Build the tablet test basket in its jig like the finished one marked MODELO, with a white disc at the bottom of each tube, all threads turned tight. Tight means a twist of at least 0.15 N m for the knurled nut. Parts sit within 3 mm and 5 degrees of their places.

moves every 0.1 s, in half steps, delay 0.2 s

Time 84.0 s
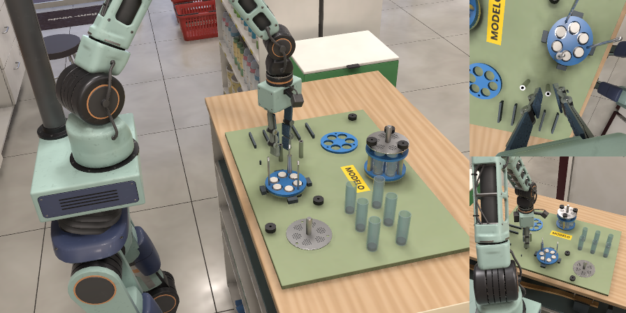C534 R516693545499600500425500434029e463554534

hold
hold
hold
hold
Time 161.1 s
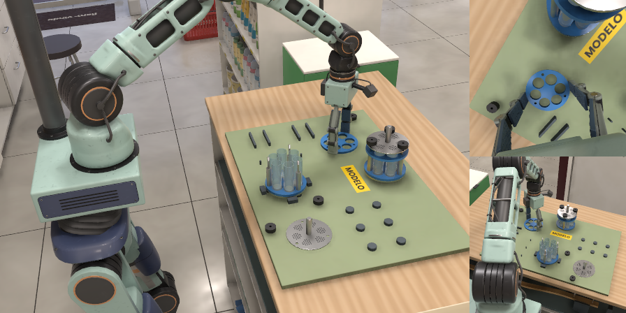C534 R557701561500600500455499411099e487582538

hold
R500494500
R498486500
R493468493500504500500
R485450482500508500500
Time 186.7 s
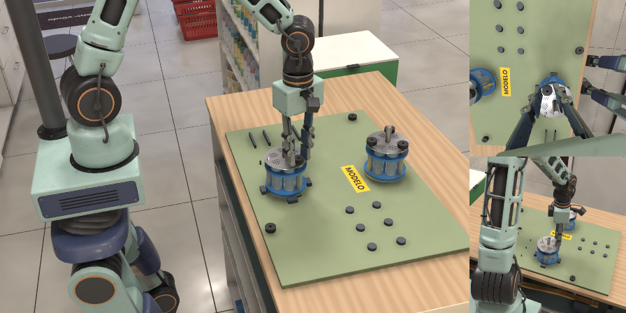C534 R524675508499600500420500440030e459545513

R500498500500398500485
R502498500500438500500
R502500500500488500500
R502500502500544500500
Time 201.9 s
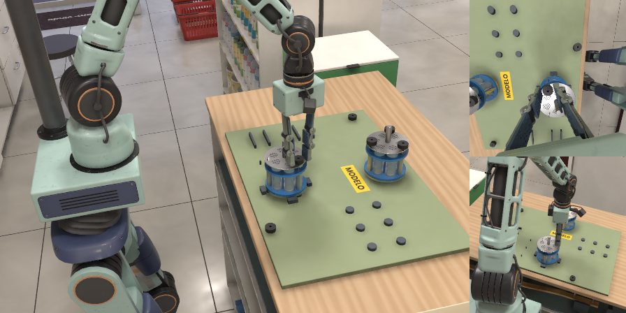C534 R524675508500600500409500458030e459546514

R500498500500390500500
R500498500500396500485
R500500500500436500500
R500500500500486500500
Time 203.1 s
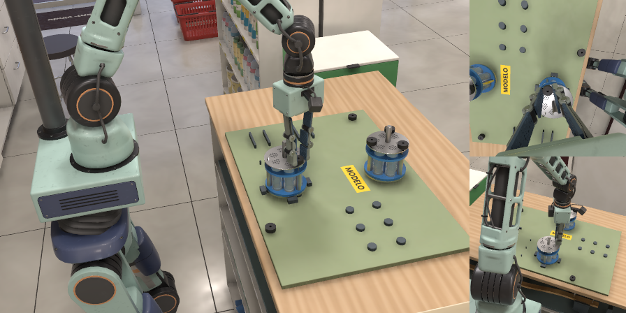C534 R524675508500600500412500453024e459546513

R500502502500516500506
R500502502500434500500
R500500498500398500500
R500498498500392500500
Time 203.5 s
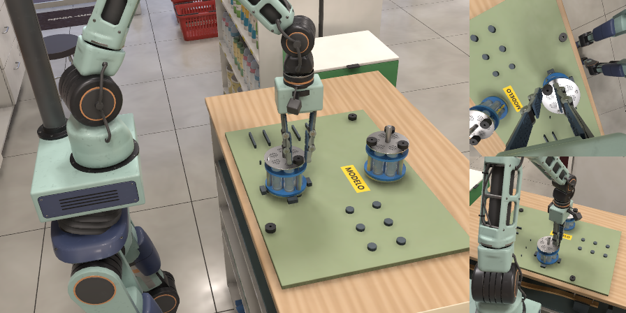C534 R524675508499600500401499486030e459546517

R500500500500392500500
R500500500500390500500
R500500498500390500500
R500498500500396500500
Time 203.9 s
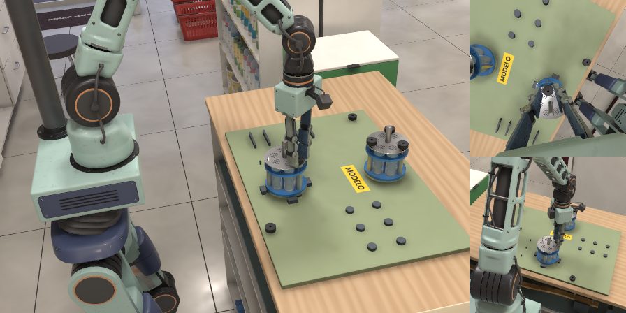C534 R524675508500600500442500418030e460545511

R500500500500438500500
R500500500500478500500
hold
hold
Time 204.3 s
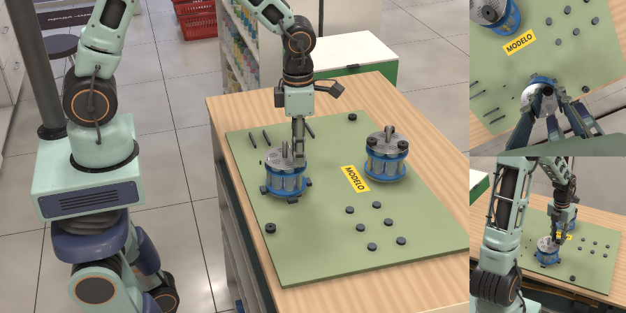C534 R524675508500600500498500400030e460545507

R500500500500500502485
R500500500500508500500
R500500500500548500500
R500500500500588500500
R500500500500606500500
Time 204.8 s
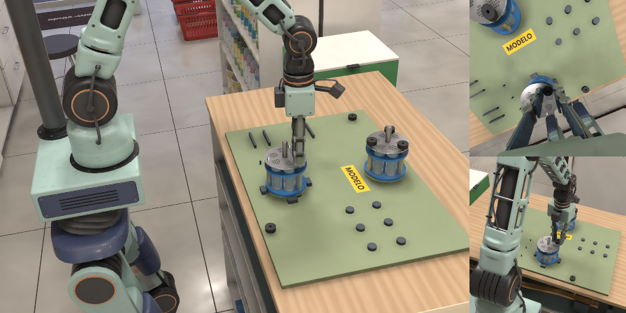C534 R524675508499600500496500400024e460545507

R500500500500610500500
R500500500500610500500
R500500500500610500500
R500500500500608500500
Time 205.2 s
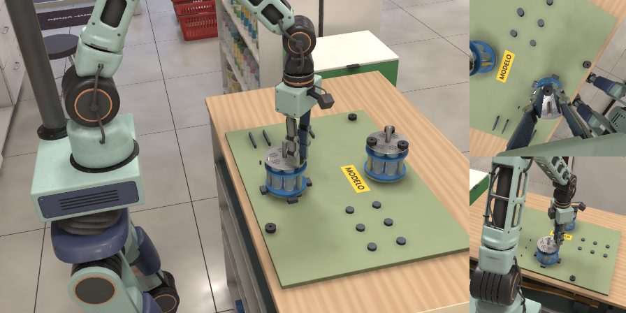C534 R524675508499600500438500421023e460545511

R500500500500594500510e497506533
R500500500498518500506
R500500502498434498500
R500500500500396498500
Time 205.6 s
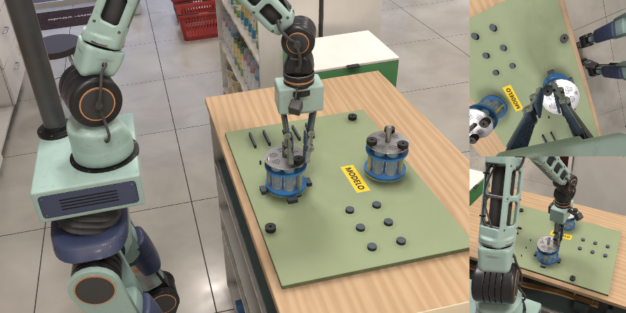C534 R524675508499600501400499499025e459546517

R500500498500390500500
R500500500500390502500
R502500500500390502500
R500500500500390500500
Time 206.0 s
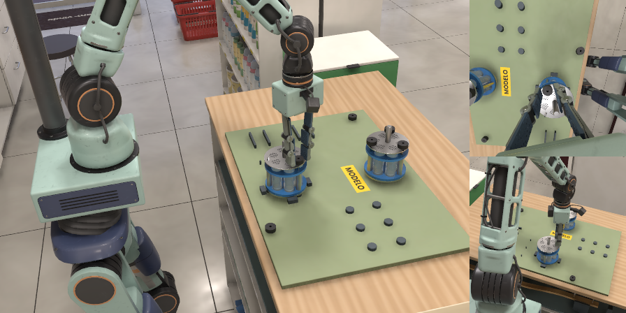C534 R524675508500600500415500448030e459546513

R500498500500398500485
R500498500500438500500
R500500500500488500500
R500502500500544500500
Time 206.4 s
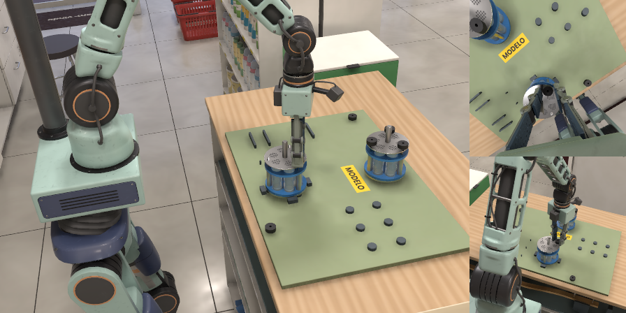C534 R524675508500600500489499401028e460545508

R500502500502588500500
R500502500500608500500
R500502500500612500500
R500502500500608500490
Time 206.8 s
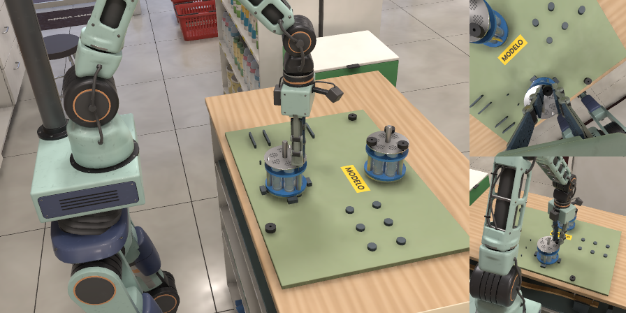C534 R524675508500600500466500406023e460545509

R500502502500608500500
R500502502500610500500
R500502502500596500510
R500502502500516500508
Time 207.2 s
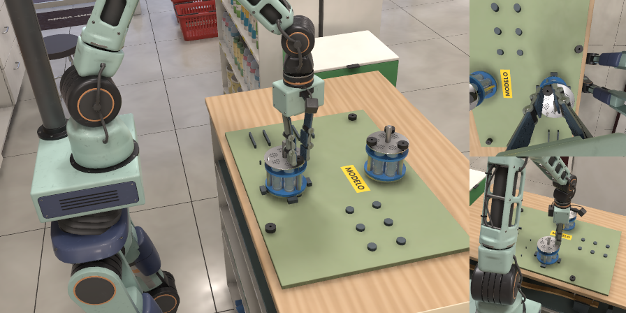C534 R524675508500600500408500462022e459546514

R500502500500434500500
R500498498500398500500
R500498498500390500500
R500500500500388500500
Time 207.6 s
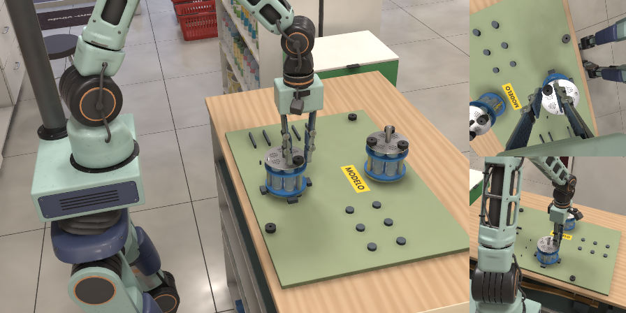C534 R524675508500600500403500477030e459546516

R500500500500390500500
R500500500500390500500
R500500500500398500485
R500500500500438500500
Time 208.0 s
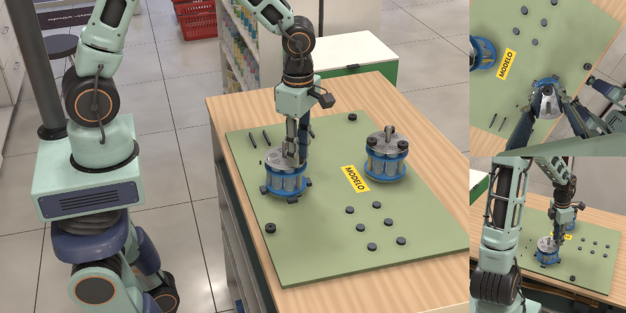C534 R524675508500600500443500418030e460545510

R500500500500488500500
R500500500500544500500
R500500500500588500500
R500500500500608500500
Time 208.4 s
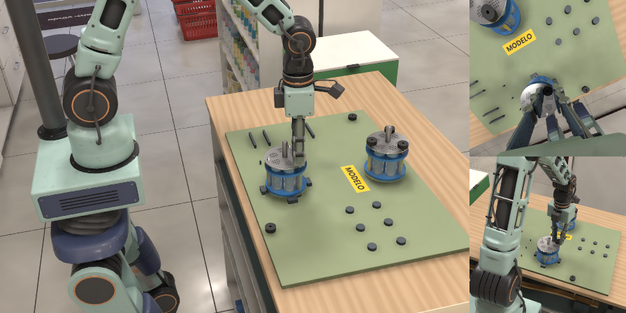C534 R524675508500600500496500400023e460545507

R500500500500610500490
R500500500500608500500
R500500500500608500500
R500500500500608500500
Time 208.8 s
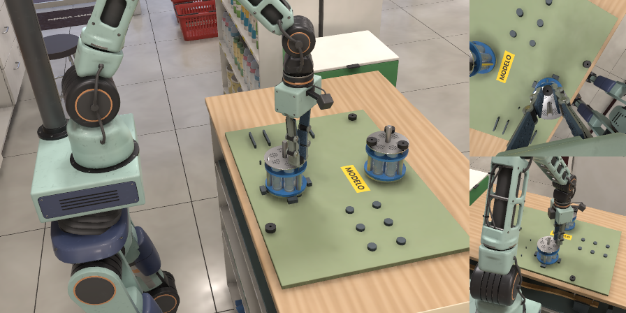C534 R524675508500600500430500429022e459545511

R500500500500592500510
R500500500500516500508
R500500500500436500500
R500500500500396500500
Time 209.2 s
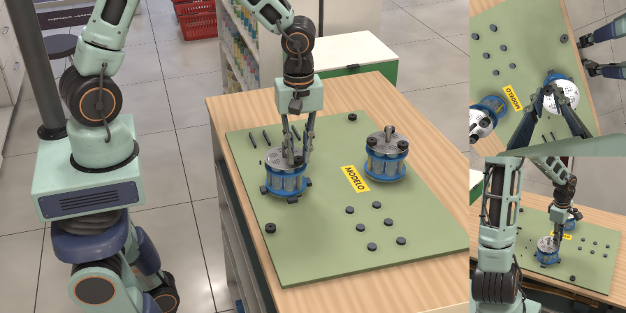C534 R524675508499600500400499498022e459546517

R500500500500388500500
R500500500500388500500
R500500500500390500500
R500500500500390500500
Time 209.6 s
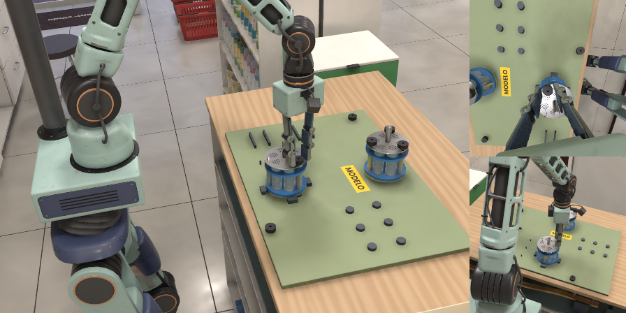C534 R524675508499600500420499440030e460546512

R500498500500398500485
R500498500500438500500
R500500500500486500500
R500502500500544500500
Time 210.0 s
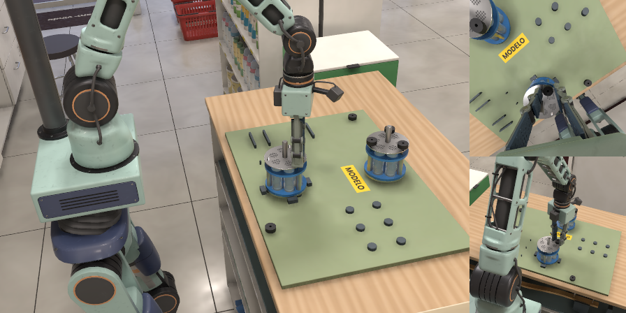C534 R524675508500600500489500401030e460545507

R500502500500588500500
R500502500500606500500
R500502500500610500500
R500502500500612500490
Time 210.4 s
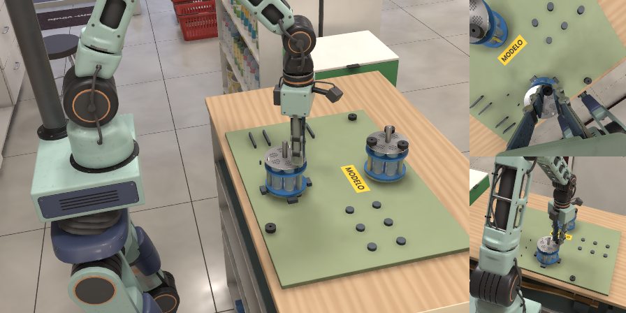C534 R524675508500600500465499406022e460545509

R500502500500610500500
R500502500500610500500e499506535
R500502500500594500510
R500502500500518500508
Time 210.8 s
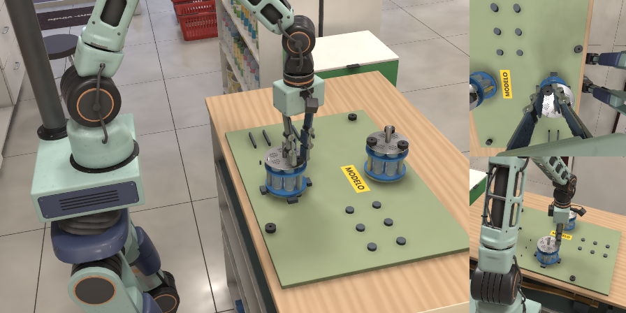C534 R524675508499600500407499463022e459546514

R500502500500434500500
R500500500500396500500
R500498500500392500500
R500498500500390500500
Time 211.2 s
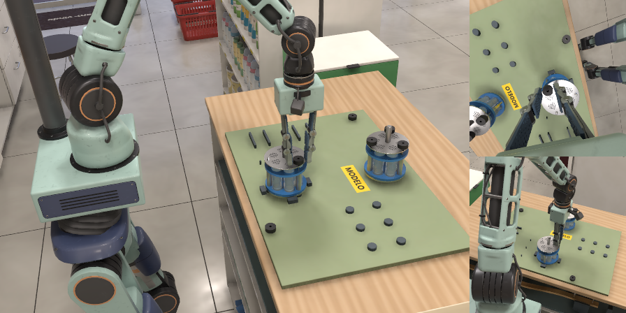C534 R524675508499600500403499476030e460546516

R500500500500390500500
R500500500500390500500
R500500500502398500500
R500500500502438500500
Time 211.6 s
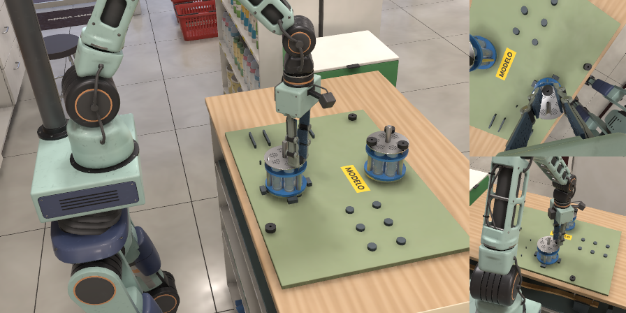C534 R524675508499600500452499412030e460545510

R500500500500478500500
hold
hold
R500500500500502500485
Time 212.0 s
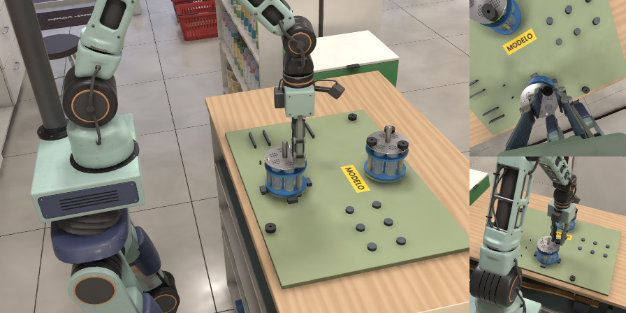C534 R524675508500600500499500400030e460545507

R500500500500510500500
R500500500500548500500
R500500502500588500500
R500500502500608500500
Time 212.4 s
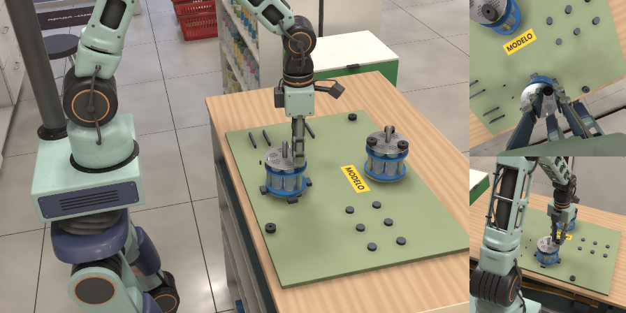C534 R524675508500600500496500400024e460545507

R500500502500610500500
R500500502500610500490
R500500502500608500500
R500500502500608500500
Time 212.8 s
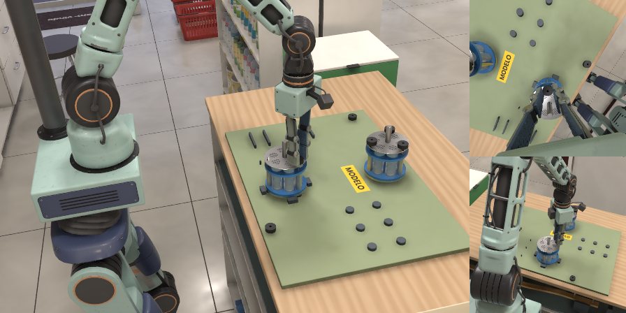C534 R524675508500600500430500429023e460546512

R500500502500596500510
R500500502500518500507
R500500502500436500500
R500500498500396500500
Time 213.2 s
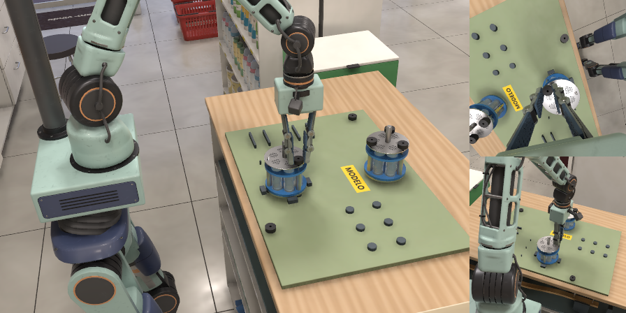C534 R524675508500600500400500498023e459546517

R500500498500388500500
R500500498500388500500
R500500500500390500500
R500500500500390500500
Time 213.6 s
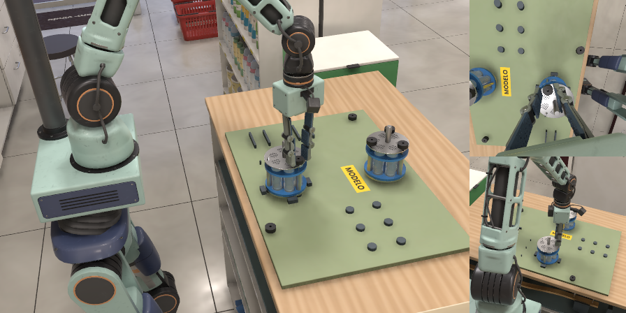C534 R524675508500600500414500449030e459546512

R500500500500398500485
R500498500500438500500
R500500500500486500500
R500500502500544500500
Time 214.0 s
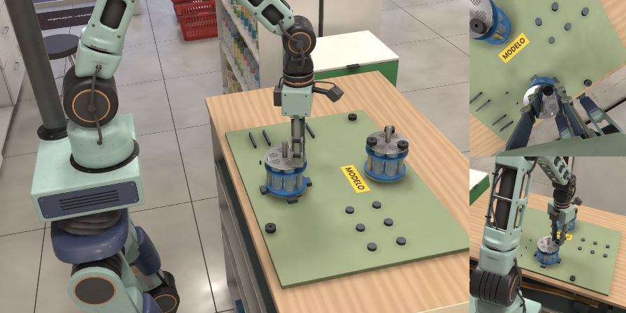C534 R524675508500600500489500401029e460545507

R500500502500588500500
R500500502500606500500
R500500502500610500500
R500500502500610500500
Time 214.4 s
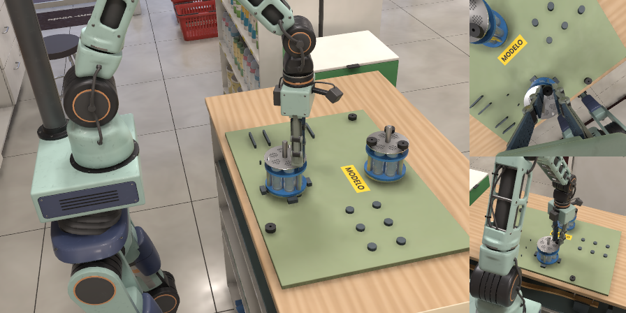C534 R524675508500600500465500406023e460545509

R500500502500610500500
R500500502500610500500
R500500502500598500510
R500500502500548500507
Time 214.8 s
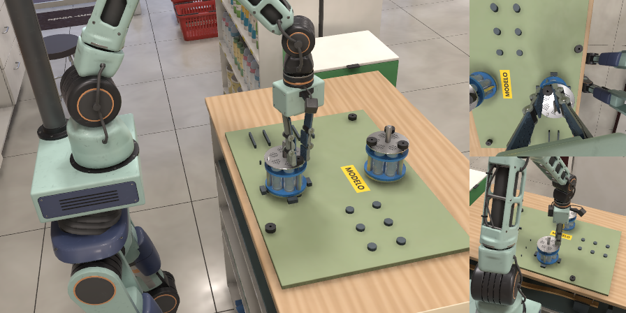C534 R524675508500600500407499463023e459546514

R500500502500494500500
R500500498500468500500
R500500498500464500500
R498500500500464500500
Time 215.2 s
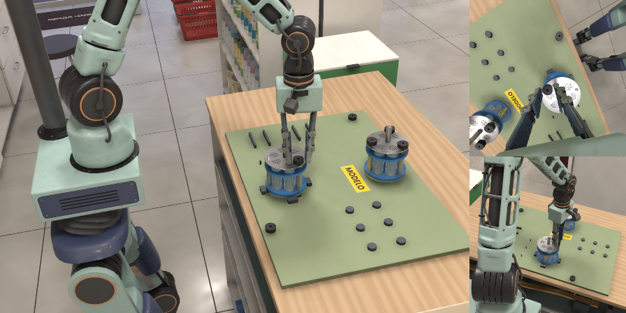C534 R524675508499600500400499499030e459546517

R498500500500458500500
R500500498500432500500
R500500500500406500500
R500500500500394500500
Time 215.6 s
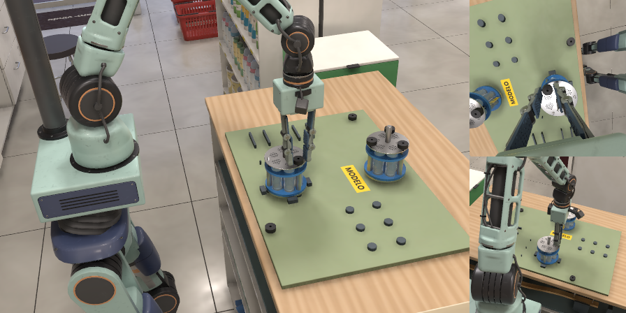C534 R524675508500600500404500470030e459546514

R500500500500390500500
R502500500500390500500
R502500500500398500485
R500500500500438502500
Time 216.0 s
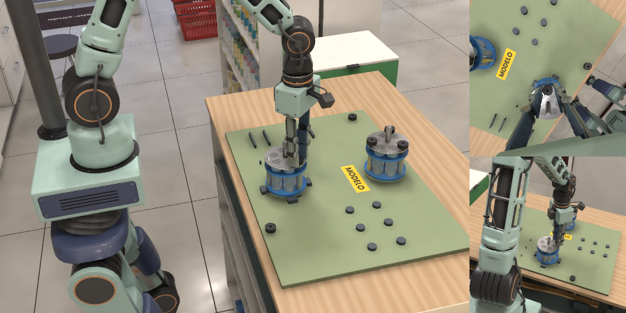C534 R524675508500600500451500413030e459545509

R500500500500486502500
R500500502500544500500
R500500502500588498500
R500500502500608500500
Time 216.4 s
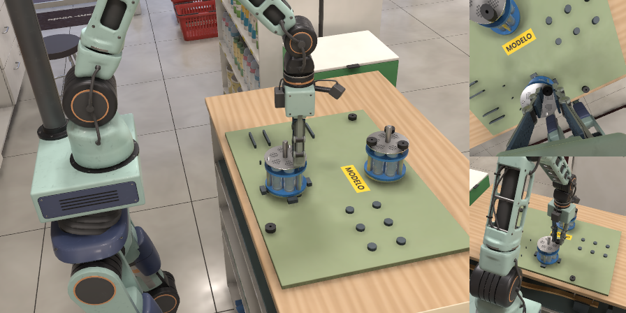C534 R524675508499600500498500400024e460545506

R500500502500606500500
R500500502500582498500
R500500502500552498500
R500500500500476500500
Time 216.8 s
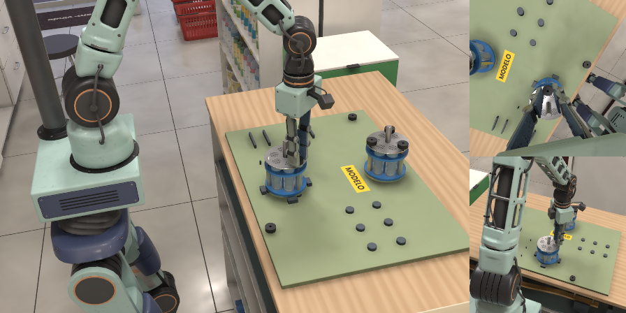C534 R524675508499600500439499421023e460546511

hold
hold
hold
hold
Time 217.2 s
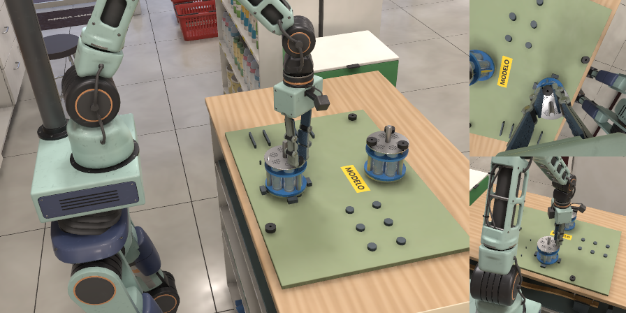C534 R524675508500600499429499429023e460545511

R500500500500514502500
R500500502500528502500
R500500502500532500500
R500500502500532500500
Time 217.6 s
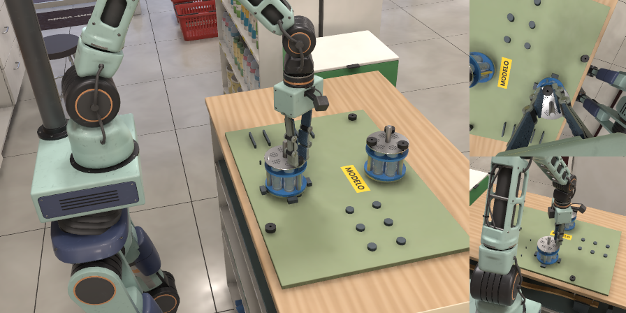C534 R524675508499600500425499434023e460546511

R500500502500534500500
R502500502500534500500
R502500502500526500500
R500500502500518500500
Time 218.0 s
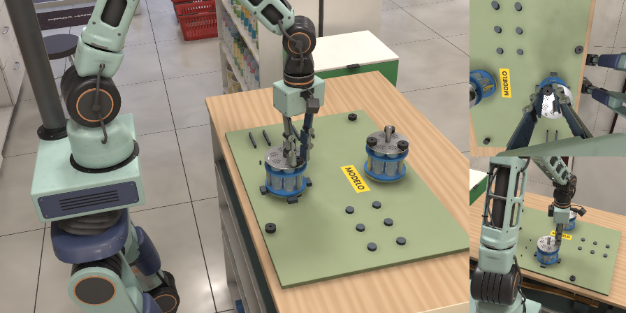C534 R524675508499600500411499453023e460546513

R500500502502514498500
R500500502502512498500
R502500502500512500500
R502500502500512500500
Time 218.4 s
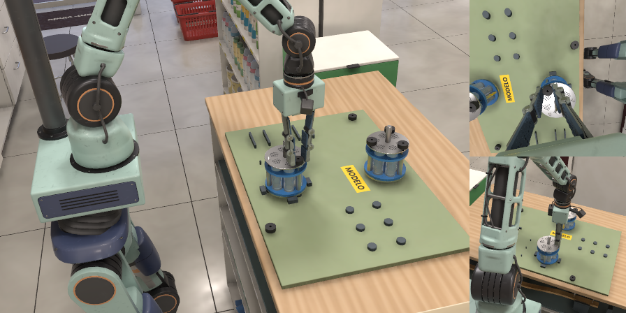C534 R524675508499600500406499465023e460546514

hold
hold
R500500502500502500510
hold
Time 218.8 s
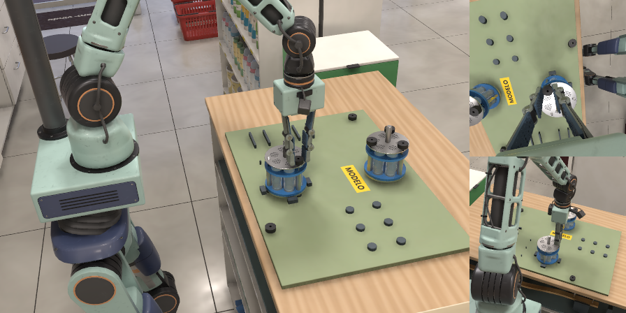C534 R524675508499600500404499470023e460546514

hold
hold
hold
R500490500
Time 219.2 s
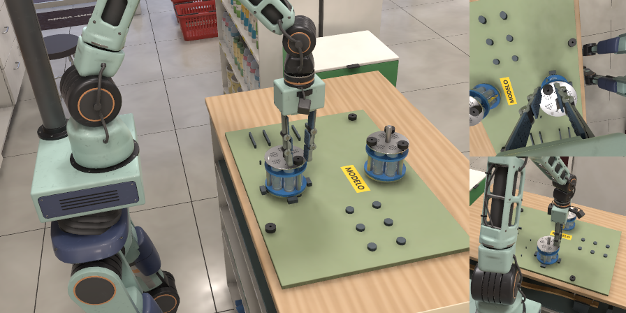C534 R524675508499600500404499471034e460546514

R500478498
R492470485
R482472470
R471492452500496500500
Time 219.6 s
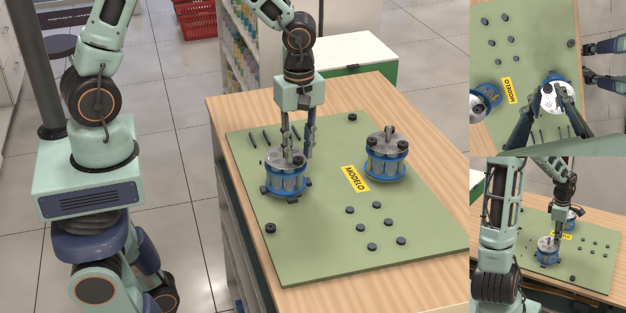C534 R524673508499600500404499471034e458545514

R463514441500490500500
R466524442500480500500
R471524452500470500503
R474526459500464500500
